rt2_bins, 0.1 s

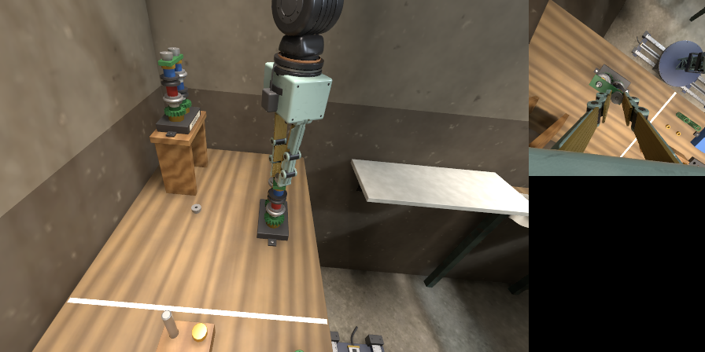R 688 193 213, 0 -1 -100, -100 4 0, 29. Base. Camera 301 462 566, 68 -39 -62, -44 -89 8

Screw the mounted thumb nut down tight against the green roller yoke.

0 128 128 128 128 128 98 235 128 128 128
